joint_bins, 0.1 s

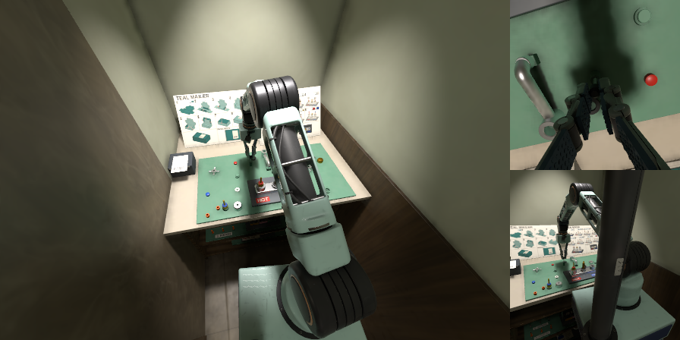R joints -13 54 -6 69 6 57 0, 645 103 92, 0 0 -100, -12 99 0, 13. Torso joints 399. Base. Camera -2 129 712, 66 -5 -75, -8 -100 0

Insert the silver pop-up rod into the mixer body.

128 124 128 128 128 132 128 0 128 128 128 128
